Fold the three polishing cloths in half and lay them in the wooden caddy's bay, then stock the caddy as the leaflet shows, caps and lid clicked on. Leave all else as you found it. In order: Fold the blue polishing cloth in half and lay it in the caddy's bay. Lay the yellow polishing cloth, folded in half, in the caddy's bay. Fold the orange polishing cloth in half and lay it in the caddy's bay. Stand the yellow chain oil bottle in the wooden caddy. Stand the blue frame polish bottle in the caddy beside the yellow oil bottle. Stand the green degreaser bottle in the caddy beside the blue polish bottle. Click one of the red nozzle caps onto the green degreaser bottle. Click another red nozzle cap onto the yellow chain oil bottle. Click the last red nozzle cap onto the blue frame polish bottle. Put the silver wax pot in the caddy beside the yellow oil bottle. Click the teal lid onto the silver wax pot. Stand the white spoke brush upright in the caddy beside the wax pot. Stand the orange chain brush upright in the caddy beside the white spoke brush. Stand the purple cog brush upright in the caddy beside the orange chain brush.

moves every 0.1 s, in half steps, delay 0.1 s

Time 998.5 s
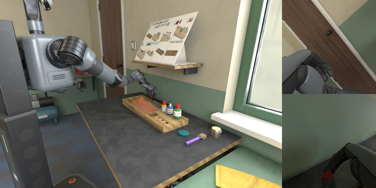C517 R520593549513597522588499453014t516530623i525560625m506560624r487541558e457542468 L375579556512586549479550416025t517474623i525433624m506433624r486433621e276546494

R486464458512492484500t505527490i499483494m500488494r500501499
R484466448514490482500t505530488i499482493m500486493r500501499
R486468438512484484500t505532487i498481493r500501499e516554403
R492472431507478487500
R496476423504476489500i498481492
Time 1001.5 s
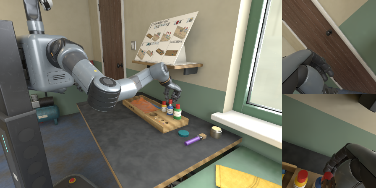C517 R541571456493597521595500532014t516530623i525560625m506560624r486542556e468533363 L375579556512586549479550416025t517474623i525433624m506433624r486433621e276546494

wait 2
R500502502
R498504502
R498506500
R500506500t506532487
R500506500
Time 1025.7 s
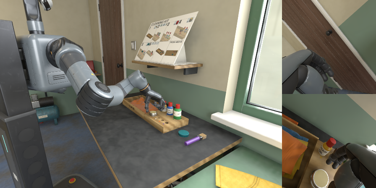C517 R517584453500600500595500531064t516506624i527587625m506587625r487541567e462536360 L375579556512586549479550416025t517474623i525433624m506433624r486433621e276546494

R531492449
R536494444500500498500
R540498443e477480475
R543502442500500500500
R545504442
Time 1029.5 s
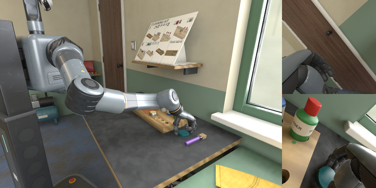C517 R551598415500600500595500531060t517508624i527585625m506585625r487540567e456532354 L375579555512586549479550416025t517474623i525433624m506433624r486433621e276546494

hold
Rt500504500i500496500m500495500
R498500500
Rt500504500i500495500m500495500
Rt500504500i500495500m500495500
Rt500504500i500495500m500495500
Rt500504500i500495500m500495500
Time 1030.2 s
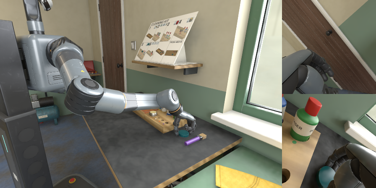C517 R551598415500600500595500531051t517512624i526579625m506580625r487540567e456532353 L375579555512586549479550416025t517474623i525433624m506433624r486433621e276546494

Rt500499500i500495500m500498500
Rt500505499i500497499m500498499
Rt501517498i500493499m500493498r500500497
Rt502528495i499489498m500488497
Rt502529493i499487497m500487496r500500497
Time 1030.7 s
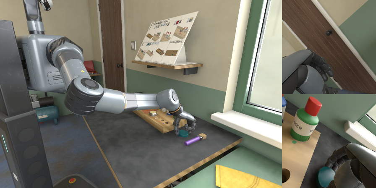C517 R551599415500600500595500531045t517515624i526576625m506576624r487540565e456532353 L375579555512586549479550416025t517474623i525433624m506433624r486433621e276546494

Rt502530493i499484497m500485496r500500497
Rm500484496r500500497
R500496500r500500497
R498486498t503529493r500500497
R496476499
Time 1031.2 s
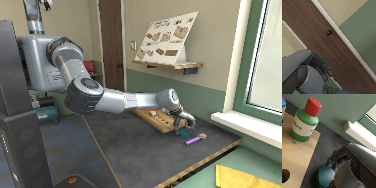C517 R550598415500600500595500531043t516516624i526575625m506576625r487540561e456532353 L375579555512586549479550416025t517474623i525433624m506433624r486433621e276546494

R490470500r500501497
R481466502
R472462506
R465462511r500501499
R461468522
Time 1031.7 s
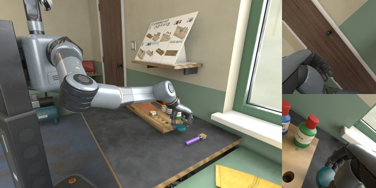C517 R546589415500600500595500531043t516516624i526575625m506576625r487541557e454528350 L375579555512586549479550416025t517474623i525433624m506433624r486433621e276546494

R458476534e491494494
R456484546e500498500
R456490554
R457492558
R457492558
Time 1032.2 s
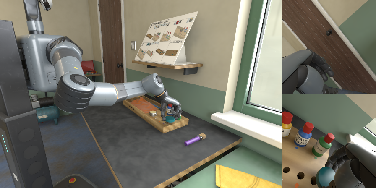C517 R534584427500600500595500531043t516516624i526575625m506576625r487542557e452528349 L375579555512586549479550416025t517474623i525433624m506433624r486433621e276546494

R457494558
R461498557
R466500554e525508519
R469502553e527506520
R469502551
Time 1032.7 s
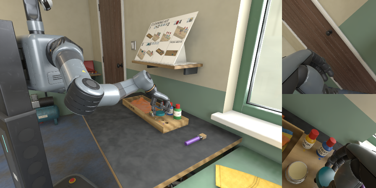C517 R523583443500600500595500531043t516516624i526575625m506576625r487542557e456532354 L375579556512586549479550416025t517474623i525433624m506433624r486433621e276546494

R472502547
R478502536
R484504527
R488506520
R491506514
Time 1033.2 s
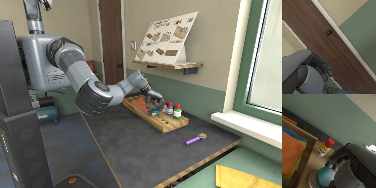C517 R517584453500600500595500531043t516516624i526575625m506576625r487542557e462535359 L375579556512586549479550416025t517474623i525433624m506433624r486433621e276545494

R494504509
Rt504530493r500501500
hold
hold
R500500500
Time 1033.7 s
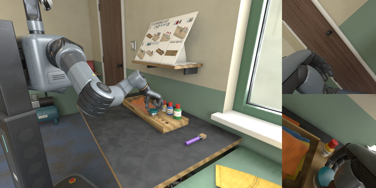C517 R516584455500600500595500531043t517515624i526575625m506576625r486543557e463536361 L375579555512586549479550416025t517474623i525433624m506433624r486433621e276545494

R498502502
R497502504
R499502504
R500504502
hold
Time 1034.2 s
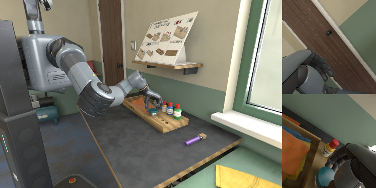C517 R516585455500600500595500531043t517515624i526575625m506576625r486543557e463537361 L375579556512586549479550416025t517474623i525433624m506433624r486433621e276545494

R500502500
R500504500
hold
R500502500
R500504500
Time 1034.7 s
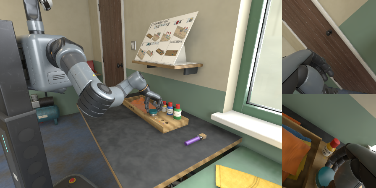C517 R516586455500600500595500531043t517515624i526575625m506576625r486543557e463537361 L375579555512586549479550416025t517474623i525433624m506433624r486433621e276545494

hold
R500502500
R500504500
hold
R500502500
